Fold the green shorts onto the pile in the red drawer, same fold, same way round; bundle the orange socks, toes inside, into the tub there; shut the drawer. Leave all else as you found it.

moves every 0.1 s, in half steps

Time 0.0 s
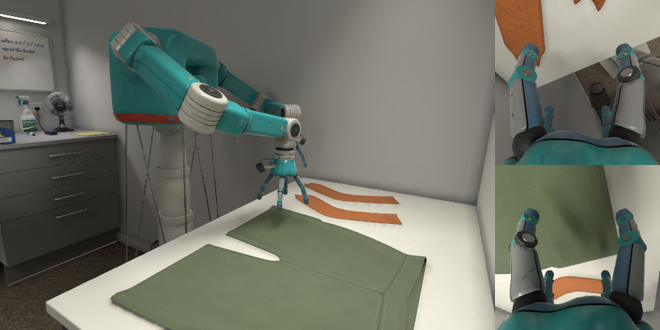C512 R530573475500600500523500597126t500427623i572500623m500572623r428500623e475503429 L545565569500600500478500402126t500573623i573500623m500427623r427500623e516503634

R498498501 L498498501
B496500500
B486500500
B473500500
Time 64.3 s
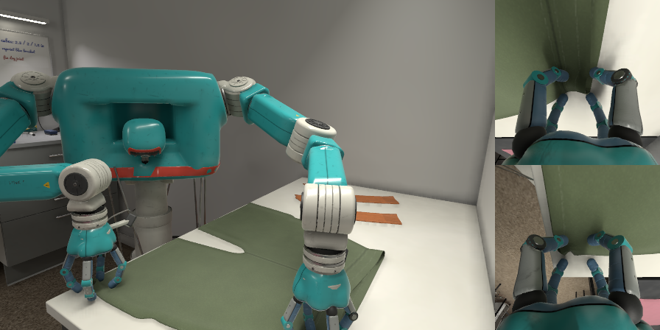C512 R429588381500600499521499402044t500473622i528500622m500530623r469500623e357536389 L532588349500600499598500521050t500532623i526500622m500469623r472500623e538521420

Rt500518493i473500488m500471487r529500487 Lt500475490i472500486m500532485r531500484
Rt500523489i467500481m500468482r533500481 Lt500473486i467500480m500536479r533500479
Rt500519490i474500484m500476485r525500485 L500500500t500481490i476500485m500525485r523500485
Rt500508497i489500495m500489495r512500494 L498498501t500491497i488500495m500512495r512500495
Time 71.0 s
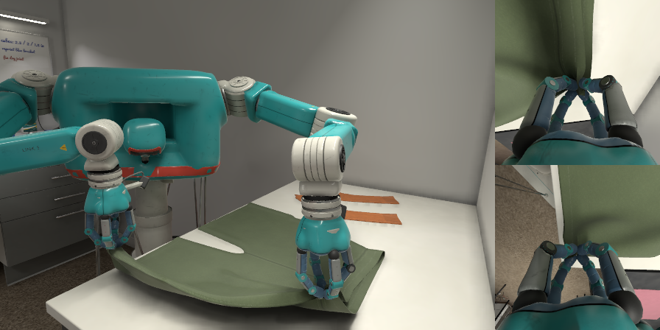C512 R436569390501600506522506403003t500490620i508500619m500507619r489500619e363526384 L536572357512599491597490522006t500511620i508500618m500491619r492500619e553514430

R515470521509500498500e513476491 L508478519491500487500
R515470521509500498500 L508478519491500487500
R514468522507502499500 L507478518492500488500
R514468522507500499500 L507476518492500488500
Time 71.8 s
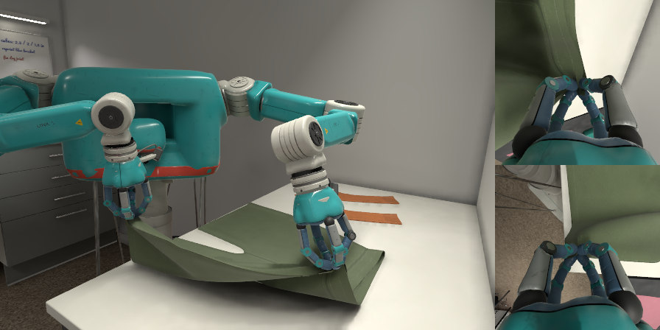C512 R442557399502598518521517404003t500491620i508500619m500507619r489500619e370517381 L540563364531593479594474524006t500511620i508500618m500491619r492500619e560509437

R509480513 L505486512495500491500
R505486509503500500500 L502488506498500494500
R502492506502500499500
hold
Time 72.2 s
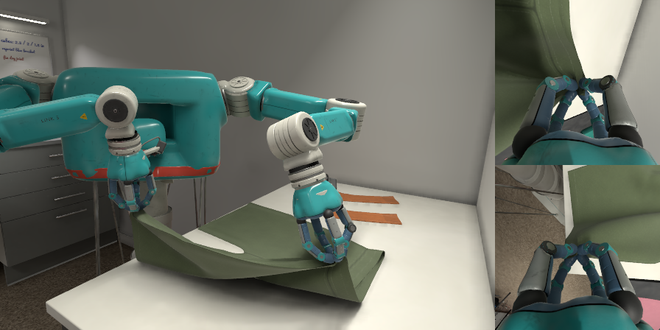C512 R444554401503598521521520404003t500491620i508500619m500507619r489500619e372516381 L541561365535591477592470524006t500511620i508500618m500491619r492500619e561509438

L500498503
hold
hold
R498498501 L498496501
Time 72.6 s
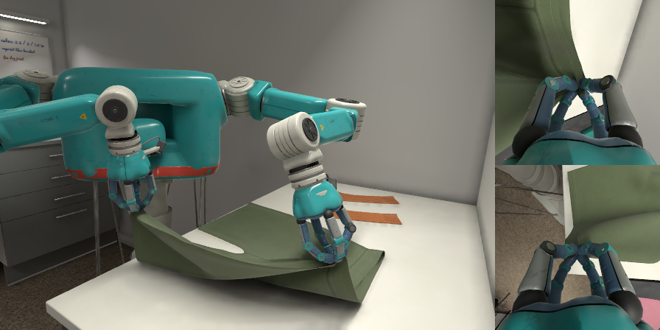C512 R444554401503598521521520404003t500491620i508500619m500507619r489500619e371516381 L541561365535591477592470524006t500511620i508500618m500491619r492500619e561509438

L499496498 B500500502
R496498501 L497496497499502498500 B500500504
R496498501500502500500 L495496497 B499500507
L495496497 B499500510
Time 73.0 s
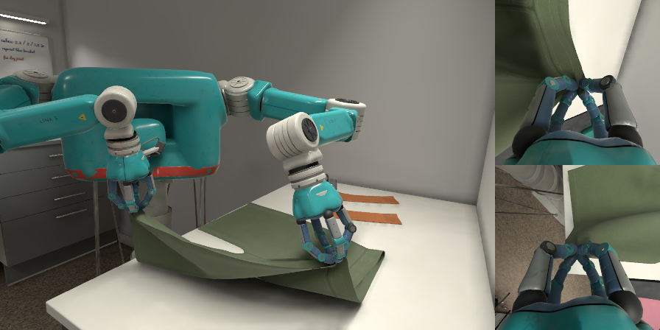C512 R444554401503598521521520404003t500491620i508500619m500507619r489500619e371516381 L541561365535591477592470524006t500511620i508500618m500491619r492500619e560509439

R497496503 L495496497498502501500 B500500512
R493496498500502500500 L492498491 B500501513
R492498497500504500500 L488498486500504500500 B499501514
R490496498500504500500 L483496483 B499502515
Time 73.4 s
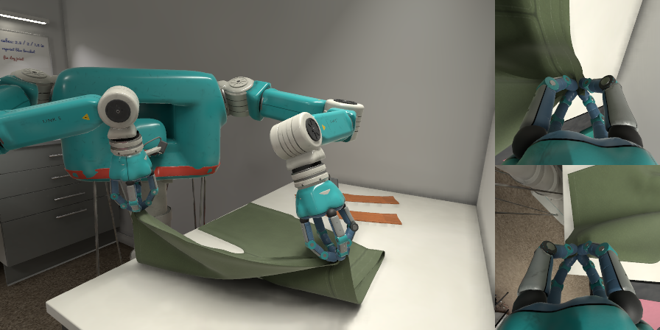C512 R445554401503598521523520405003t500491620i508500619m500507619r489500619e373516379 L543561367535591477592471526006t500511620i508500618m500491619r492500619e560509442

R487496498500506500500 L482496482500504500500 B499502516
R486498496500506500500 L482498476500506500500 B498503517
R486498496500506500500 L479496473500508500500 B498504519
R485496497500506500500 L476496475499508498500 B499505521
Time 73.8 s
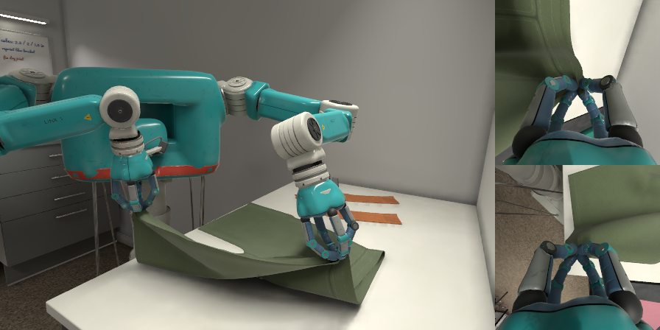C512 R445554401503598521524520405003t500491620i508500619m500507619r489500619e374517376 L543561368535591478592471526006t500511620i508500618m500491619r492500619e557510444

R485498495500508500500 L477498473499506498500 B499505522
R484498493500508500500 L475498468500506500500 B498506522
R481496493500508500500 L471496467500508500500 B498507523
R480496496500508500500 L470496468500510500500 B498508524
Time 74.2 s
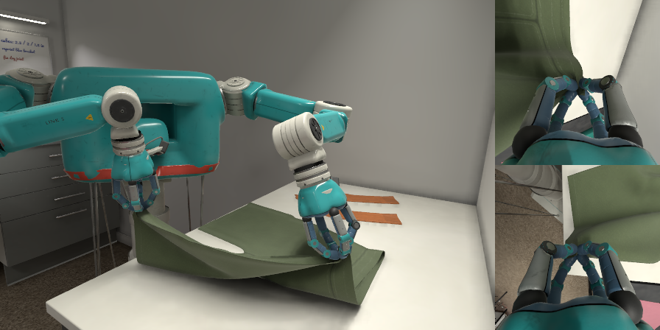C512 R446554401502598521524520405003t500491620i508500619m500507619r489500619e375517372 L544561369536591478591470527006t500511620i508500618m500491619r492500619e554510446

R480498496500508500500 L470496465498510501500 B498509525
R479498494500508500500 L469498464498508501500 B497510526
R479498494498510501500 L469496464499508498500 B497511525
R478496495498510501500 L467496462499510498500 B497512526
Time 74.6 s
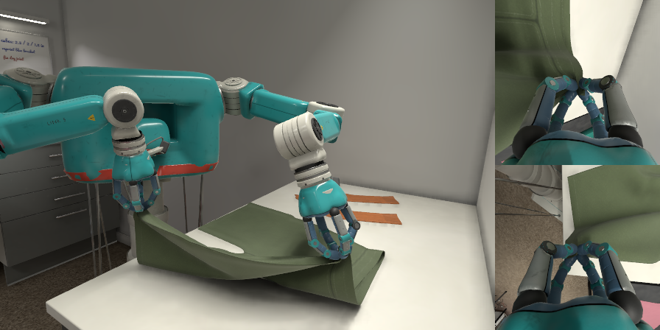C512 R446554401502598521525520405003t500491620i508500619m500507619r489500619e377518368 L544561369536591478591471528006t500511620i508500618m500491619r492500619e550511449

R479496494500510500500 L470498462500510500500 B497513526
R478498493500510500500 L467496462500510500500 B497514526
R478498495500508500500 L466494463499510498500 B497515526
R478498495500508500500 L467496462499510498500 B496516524
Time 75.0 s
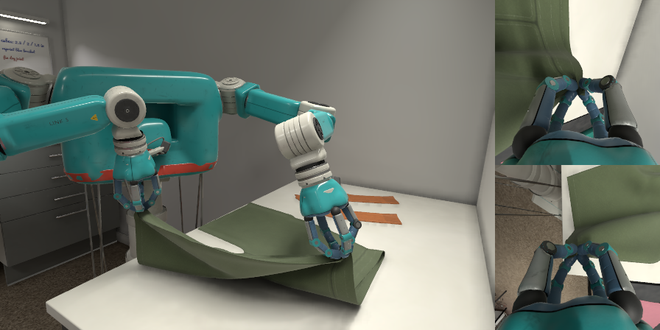C512 R446554401502598521525519405003t500491620i508500619m500507619r489500619e379518364 L545561369536591478591470528006t500511620i508500618m500491619r492500619e544511451

R478498495500510500500 L467498462500510500500 B496518524
R478496495500510500500 L467496465500508500500 B496518526
R482496494500508500500 L473496468500508500500 B496520524
R481498493500508500500 L470498465500508500500 B496521523
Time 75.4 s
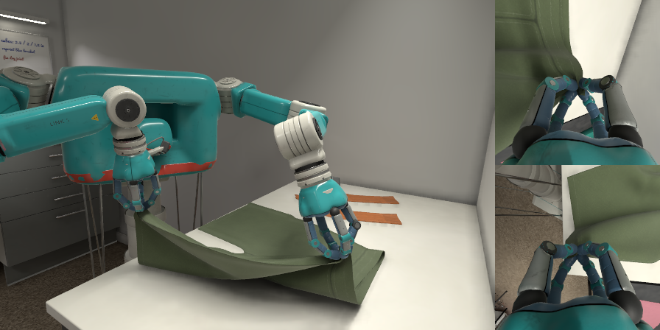C512 R446554401502598521525520405003t500491620i508500619m500507619r489500619e381518360 L544561368536591478592470527006t500511620i508500618m500491619r492500619e538511451

R479498497500508500500 L470496468499508498500 B497521522
R479496497500510500500 L470496468499508498500 B497523519
R480498496500510500500 L473498468500508500500 B496524515
R479498494500508500500 L470498468500510500500 B496524515
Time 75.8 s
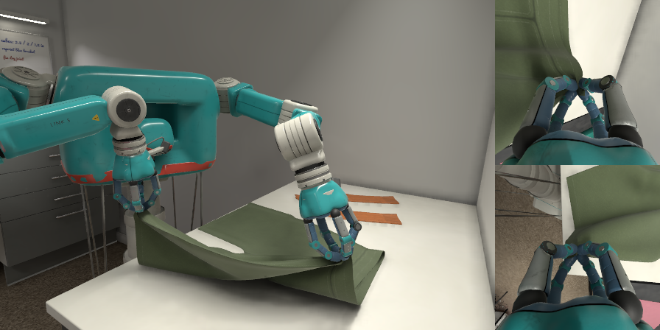C512 R446554400502598521523520405003t500491620i508500619m500507619r489500619e381519357 L544562367536591478592470527006t500511620i508500618m500491619r492500619e533510451

R483496499500506500500 L474494475499508498500 B496525518
R489496499500506500500 L483496480500504500500 B496526513
R487498498500506500500 L482498479500506500500 B496526512
R486498499500504500500 L482496482 B496527510
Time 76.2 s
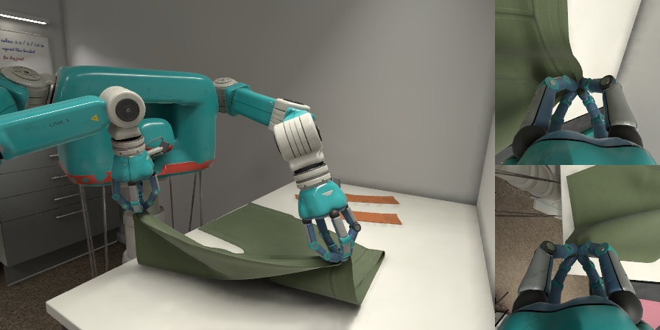C512 R446554400503598521523520405003t500491620i508500619m500507619r489500619e383519354 L544562367536591478592470526006t500511620i508500618m500491619r492500619e528510451

R487496500500504500500 L483496486500504500500 B496528507
R489496499500504500500 L485496486500504500500 B496528506
R492498499 L488496489 B496528505
R494498502500502500500 L489496493500502500500
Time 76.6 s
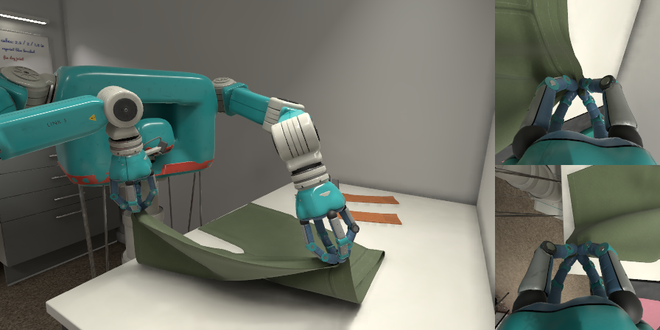C512 R445554400503598521522520405003t500491620i508500619m500507619r489500619e383519353 L542561365535591478592470525006t500511620i508500618m500491619r492500619e524509450

R496498501 L493496495500504500500
R496496501500502500500 L493496495
R496496501 L493496495
R497498500
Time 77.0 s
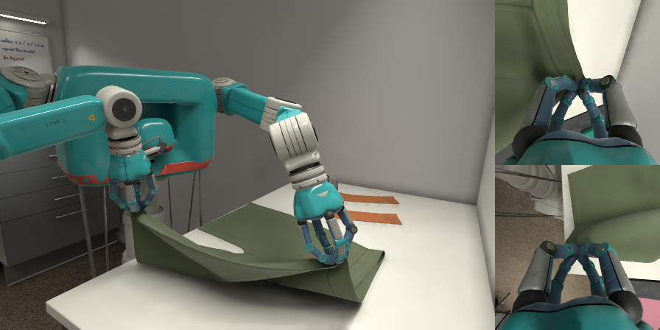C512 R444554400503598521521520404003t500491620i508500619m500507619r489500619e382519353 L541561364535591477592470524006t500511620i508500618m500491619r492500619e523509449

hold
hold
B500500500
hold
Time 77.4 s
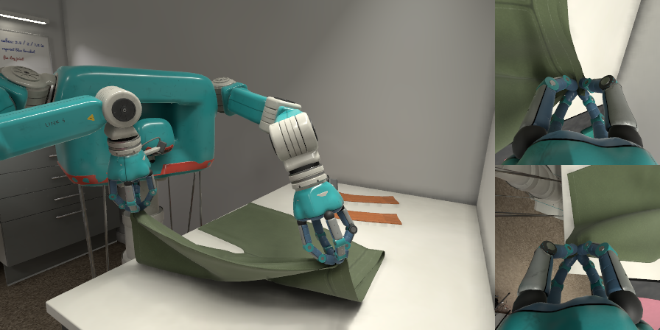C512 R444554400503598521521520404003t500491620i508500619m500507619r489500619e382519352 L541561363535591477593470524006t500511620i508500618m500491619r492500619e523509448

hold
R501496504 L501496507
hold
R498498501
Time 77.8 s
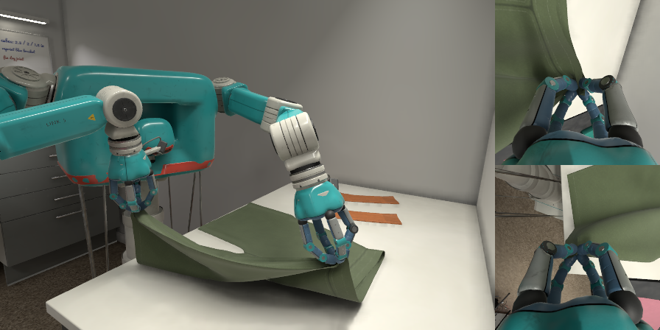C512 R445554400503598521521520404003t500491620i508500619m500507619r489500619e382519352 L541561365535591477592470524006t500511620i508500618m500491619r492500619e523509449

L497498497
hold
R497496503 L496494501
hold
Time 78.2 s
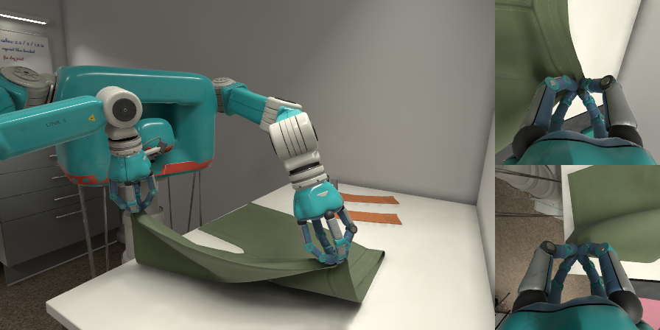C512 R444554400503598521521520404003t500491620i508500619m500507619r489500619e382519353 L541561365535591477592470524006t500511620i508500618m500491619r492500619e523509449

L499498498
L500498500
L498496501
hold
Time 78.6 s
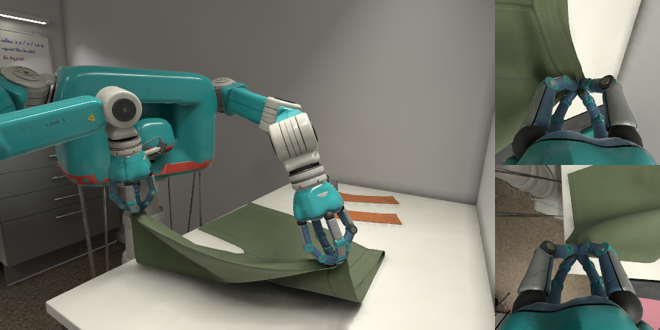C512 R444554400503598521521520404003t500491620i508500619m500507619r489500619e382519353 L541561364535591477592470524006t500511620i508500618m500491619r492500619e522509449

hold
hold
hold
hold
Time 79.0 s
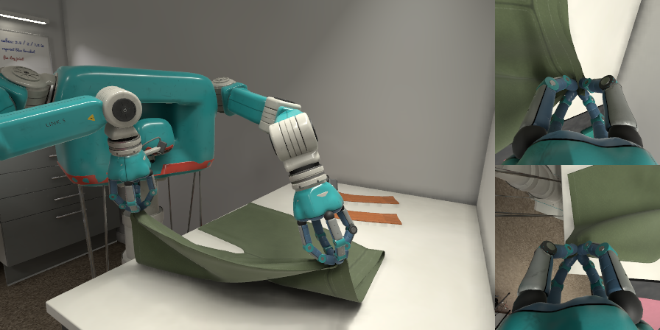C512 R445554400503598521521520404003t500491620i508500619m500507619r489500619e382519353 L541561364535591477592470524006t500511620i508500618m500491619r492500619e522509449

R500494506502500499500 L500494503
R502488509 L502492506499500498500
R506480516506498498500 L505490512
R512472524509498498500 L507488518497500497500
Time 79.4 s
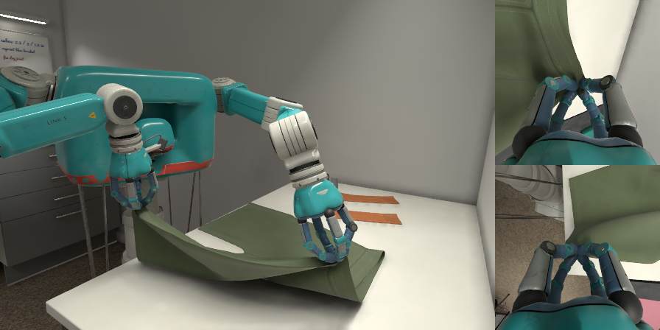C512 R445552402504597523522522405003t500491620i508500619m500507619r489500619e383518353 L542561365536591477592470524006t500511620i508500618m500491619r492500619e524509450

R518466530511498498500 L510482521496500495500
R521460537513496497500 L512480524498500494500
R524456540515496495500 L513480528498500494500
R525456542517498496500 L513480528496500495500
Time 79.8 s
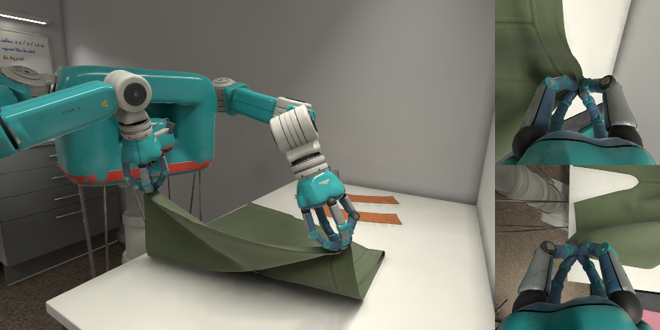C512 R450544409505594532525530408003t500491620i508500620m500507619r489500619e390517354 L544557370539589475591467525006t500511620i508500618m500491619r492500619e531509455

R525460544517496496500 L515480530496500495500
R525462544516496494500 L515480530495498494500
R528464545516496494500 L515482530496498493500
R528468545516496494500 L515486530498500494500
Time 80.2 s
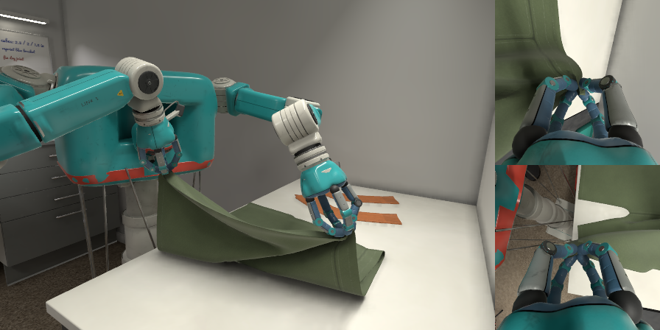C512 R456536419508589544529540413003t500491620i508500620m500507619r489500619e398517356 L548554376543586472589464527006t500511620i508500618m500491619r492500619e538508462

R526472546517498496500 L516488528496500495500
R526476546517498496500 L516490528496500495500
R528478545516496494500 L516492528498500494500
R528480545515496493500 L516492528498500494500
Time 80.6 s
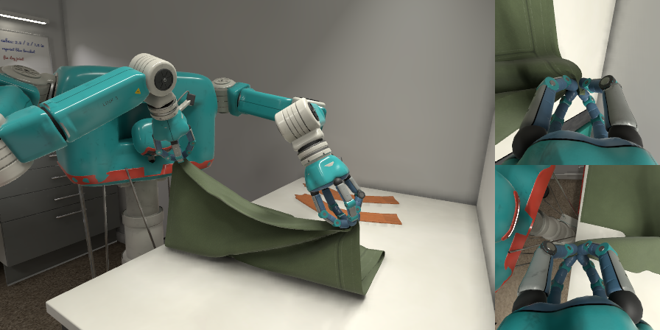C512 R462531429510583555532550420003t500491620i508500620m500507619r489500619e405518360 L552552382546584470588461527006t500511620i508500618m500491619r492500619e543508468

R529482546515498493500 L516492528496500495500
R528482548515498493500 L515494530496500495500t500481486
R529484549515498495500 L515496530496500495500
R529484549515496495500t500519487 L516494528498500494500
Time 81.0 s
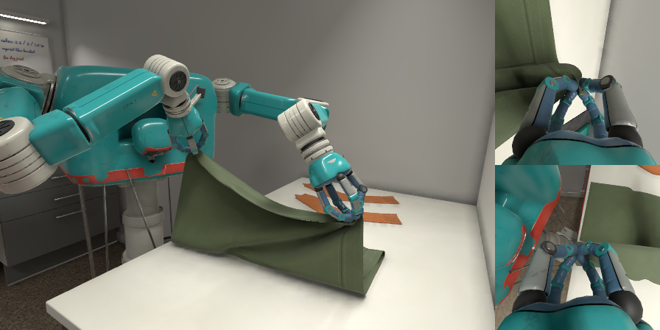C512 R469528439512576564536557426003t500491620i508500619m500507619r489500619e412520364 L555552388549581468587459528006t500511620i508500618m500491619r492500619e547508475

R530486548515496493500 L518494530498500494500
R530488548515498493500 L518496530496500495500
R528490548513498494500 L515496527496500495500
R526492543513498494500i473500477 L514494525496500495500
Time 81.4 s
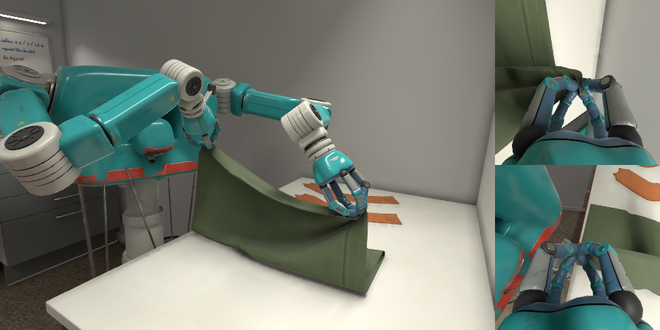C512 R476525449514568572541562433003t500491620i508500620m500507619r489500619e419523370 L559551394552578466585456529006t500511620i508500618m500491619r492500619e551508481

R523494536512498495500 L511496522i474500480
R516496528510498497500 L507498518499500496500
R510498521 L506496513
R506498513503500497500 L504496507
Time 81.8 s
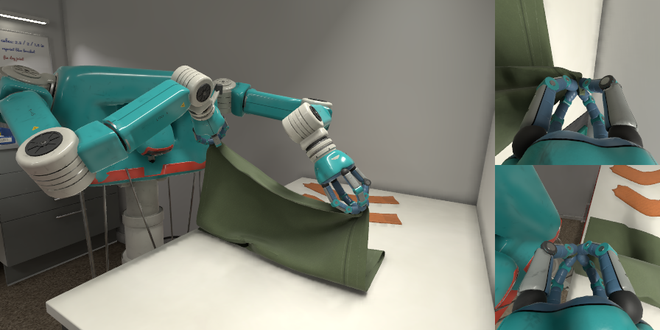C512 R480525455514562577543566438003t500491620i508500620m500507619r489500619e422525375 L562551397554577465584454530006t500511620i508500618m500491619r492500619e552508485

R504496507 L501496504
hold
hold
hold
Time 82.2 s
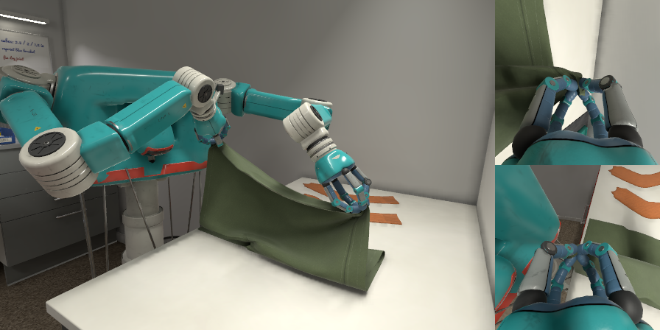C512 R481525456515562577544566439003t500491620i508500620m500507619r489500619e422526375 L562551398554577465584454530006t500511620i508500618m500491619r492500619e552508486

hold
hold
hold
hold
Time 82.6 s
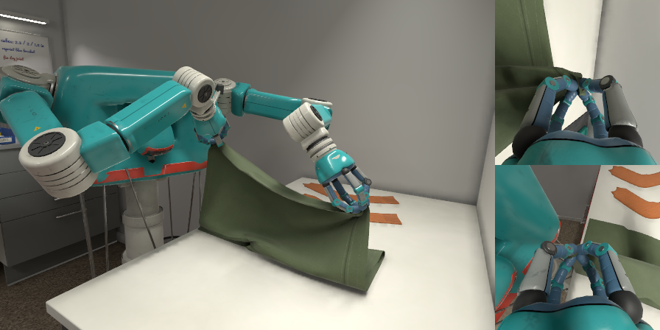C512 R481525456515562577544566439003t500491620i508500620m500507619r489500619e422526375 L562551398554577465584454530006t500511620i508500618m500491619r492500619e552508486

hold
hold
hold
hold
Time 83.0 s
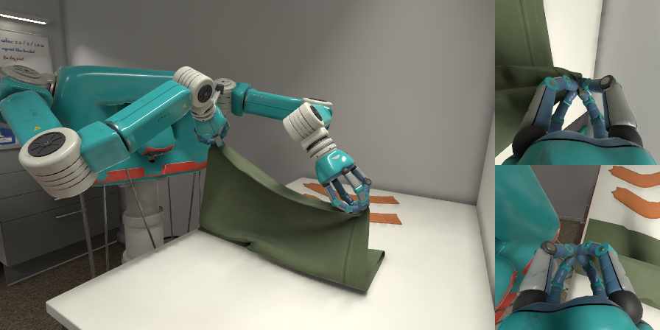C512 R481525456515562577544566439003t500491620i508500620m500507619r489500619e422526375 L562551398554577465584454530006t500511620i508500618m500491619r492500619e552508486

hold
hold
hold
L497496500
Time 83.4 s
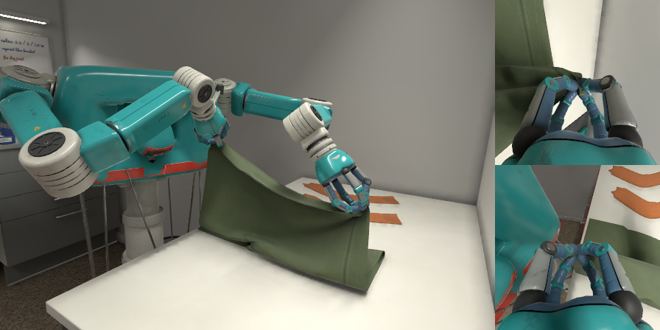C512 R481525456515562577544566439003t500491620i508500620m500507619r489500619e422526375 L562551398554577465584454529006t500511620i508500618m500491619r492500619e552508486

L499496498 B500500502
R497498500 L497496497 B500500504
R497498500500502500500 L496498495 B500500507
B500500510
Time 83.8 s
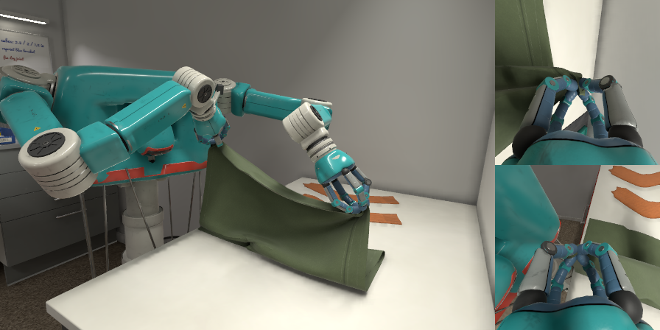C512 R481525456515562577544566439003t500491620i508500620m500507619r489500619e422526375 L562551397554577466584454530006t500511620i508500618m500491619r492500619e552508486

R497496500 L495496497499502498500 B500500512
R496496498500502500500 L492494494 B500501513
R496498495 L490496485500504500500 B500501514
R496498493500504500500 L489496481500504500500 B500502515
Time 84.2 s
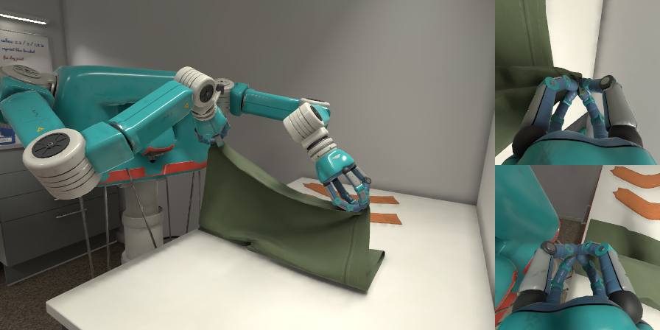C512 R481525457514562578545566440003t500491620i508500620m500507619r489500619e425526374 L563551400555576466583454531006t500511620i508500618m500491619r492500619e551509488

R496498493500506500500 L487496479498504501500 B500503516
R496496493500506500500 L485496476498506501500 B500503517
R495496491500506500500 L484498472500508500500 B500504518
R495498488500506500500 L484498469500508500500 B500505519
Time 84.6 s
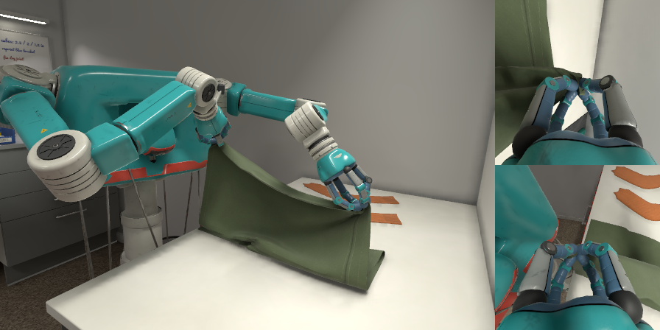C512 R481525457513562578545566440003t500491620i508500620m500507619r489500619e428526372 L564551401555577466583455532006t500511620i508500618m500491619r492500619e548509490

R495498488500508500500 L481496466499506498500 B499506519
R495496488500508500500 L480496464499508498500 B499507519
R492496488500508500500 L477496464500508500500 B499507522
R495498488500508500500 L479496466500508500500 B499508522
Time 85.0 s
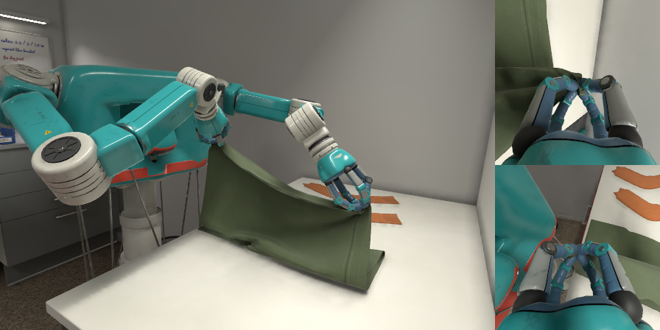C512 R481525457513562578545566440003t500491620i508500620m500507619r489500619e431527369 L564551401555577467583455533006t500511620i508500618m500491619r492500619e544509491

R495498485500508500500 L479498463500508500500 B498509523
R493498485500508500500 L479496463500508500500 B498510523
R491498487500508500500e485510492 L476496460499510498500 B499511525
R495498485500510500500 L476496460499510498500 B499512525
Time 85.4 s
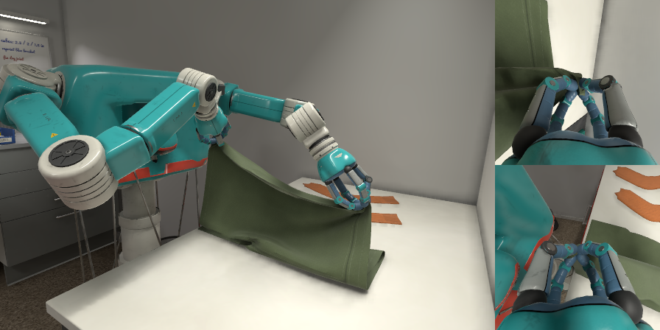C512 R481525458512562578546566441003t500491620i508500620m500507619r489500619e436528367 L564551402555576467583454533006t500511620i508500618m500491619r492500619e540509492

R496498483500510500500 L478498456500510500500 B498514522
R490496482500510500500 L472496452500510500500 B498514524
R491496487499510498500 L472494458500508500500 B499515526
R495498488500510500500 L477498461500508500500 B499517525
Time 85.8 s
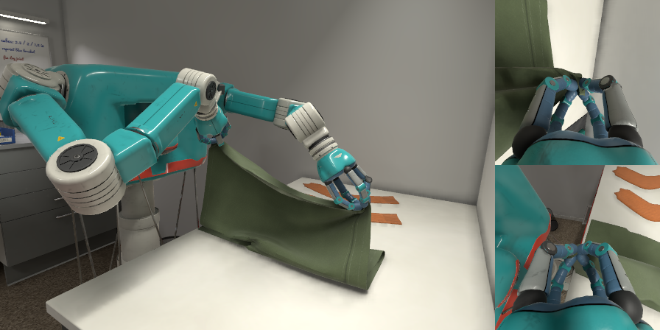C512 R481525458512562578546566440003t500491620i508500620m500507619r489500619e440529364 L564551402555577468583454533006t500511620i508500618m500491619r492500619e534509492

R494498484500508500500 L479498457500510500500 B499518522
R492498481500510500500 L474496454499512498500 B499519523
R491496487500510500500 L473494460499510498500 B499520523
R494496487500508500500 L475496461500508500500 B499521522
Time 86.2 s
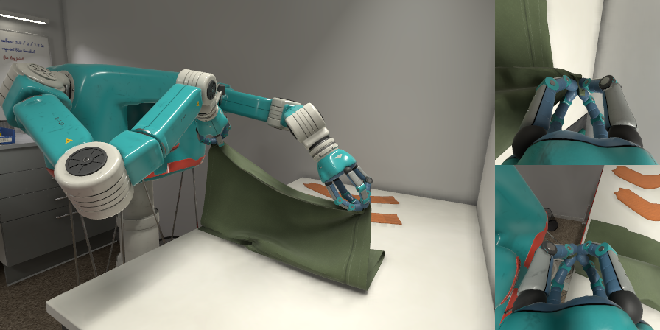C512 R481525457513562578545566440003t500491620i508500620m500507619r489500619e444529362 L564551402555577467583454532006t500511620i508500618m500491619r492500619e529509491

R494496487500508500500 L477496461500508500500 B499522523
R494498487500508500500 L477498461499508498500 B500522522
R492498488500508500500 L479496466499508498500 B501523522
R492498488500508500500 L480496467500508500500 B501524518
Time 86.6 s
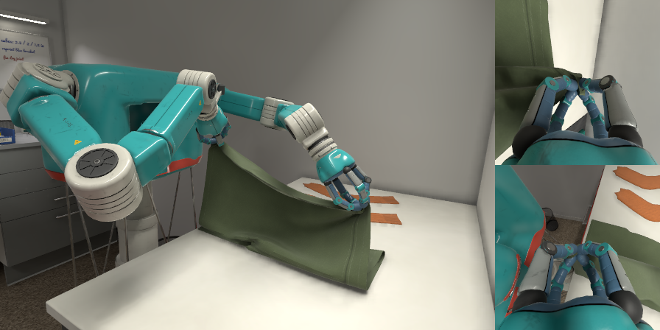C512 R481525458512562578546566440003t500491620i508500620m500507619r489500619e448530360 L564551402556576467582454533006t500511620i508500618m500491619r492500619e524508491

R493498485500508500500 L477496461500510500500 B501525515
R492496488500508500500 L476496466500508500500 B501526516
R493496492500506500500 L481496474500506500500 B502527516
R496498493500506500500 L485498476500506500500 B502527516
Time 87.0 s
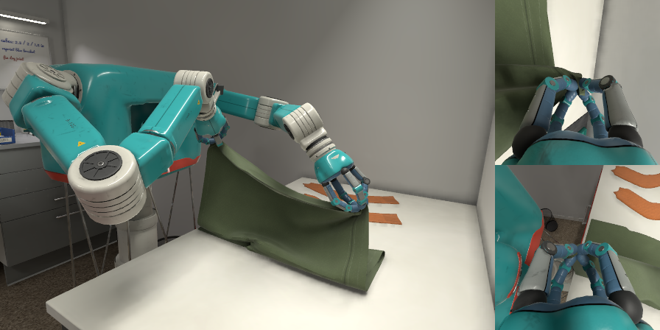C512 R480525457513562578545566440003t500491620i508500620m500507619r489500619e451530359 L562551401555577467583454532006t500511620i508500618m500491619r492500619e519508489

R496498493500506500500 L489498478499506498500 B502528511
R492496491500506500500 L485496476499504498500 B503528511
R493496495 L486494483500504500500 B504528512
R497498497500502500500 L491498487 B504529507
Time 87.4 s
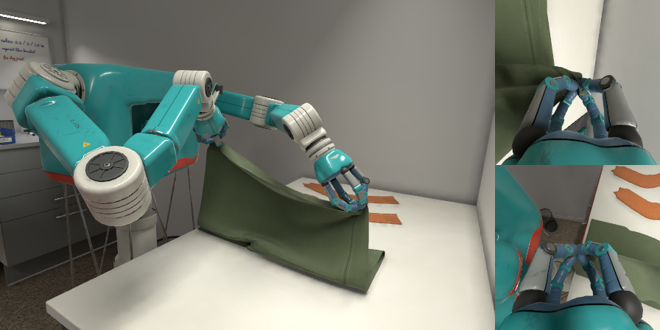C512 R480525457513562578544566440003t500491620i508500620m500507619r489500619e453530358 L562551400555577466583454531006t500511620i508500618m500491619r492500619e516508488

R498498494500504500500 L490498485500504500500 B504530504
R495496494 L487496485
R496498498499502498500 L493496492500502500500
R497498500 L496496495
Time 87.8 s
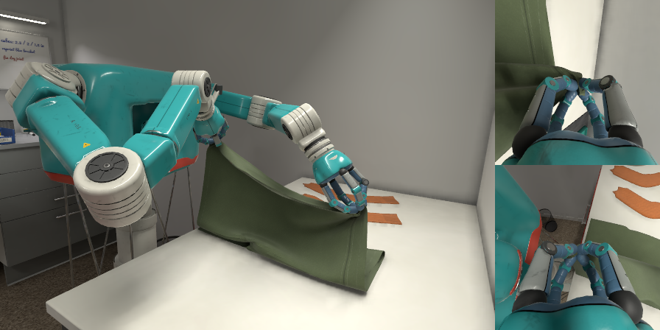C512 R480525457515562577544566439003t500491620i508500620m500507619r489500619e452531357 L561551398554577465584455530006t500511620i508500618m500491619r492500619e514507487

R499498498500502500500 L495496494499502498500
R499496498
hold
hold
